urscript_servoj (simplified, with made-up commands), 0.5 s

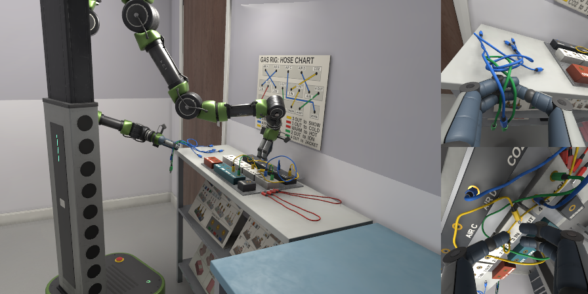R joints 50 24 73 31 -95 118, 432 -580 937, -25 12 -96, -92 -34 19, 14, tips 0 -16 129, 12 15 131, -12 15 131. L joints -28 -20 90 95 -44 7, 414 -54 890, 77 -49 -41, -46 -87 19, 0, tips 0 3 129, 12 -2 131, -12 -3 130. Torso joints 744. Base. Camera -721 -1387 1334, 72 65 -24, 68 -73 3
right: servoj([0.8766, 0.4201, 1.2804, 0.5355, -1.6619, 2.0643])
right: rq_move(227)
right: set_thumb([0.000, -0.016, 0.129])
right: set_index([0.012, 0.015, 0.131])
right: set_middle([-0.012, 0.015, 0.131])
left: servoj([-0.4888, -0.3411, 1.5630, 1.6589, -0.7623, 0.1171])
left: rq_move(255)
left: set_thumb([0.000, 0.003, 0.129])
left: set_index([0.012, -0.002, 0.131])
left: set_middle([-0.012, -0.003, 0.130])
set_torso([0.744])
set_base([0.000, 0.000, 0.0000])

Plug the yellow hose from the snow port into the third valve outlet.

right: servoj([0.8656, 0.6272, 0.8407, 0.4627, -1.5984, 2.2224])
right: rq_move(226)
right: set_thumb([0.000, -0.017, 0.129])
right: set_middle([-0.012, 0.015, 0.130])
left: servoj([-0.4880, -0.3431, 1.5651, 1.6590, -0.7631, 0.1164])
left: set_thumb([0.000, -0.003, 0.125])
left: set_index([0.012, 0.003, 0.127])
left: set_middle([-0.012, 0.003, 0.128])
set_base([0.000, 0.000, 0.0003])
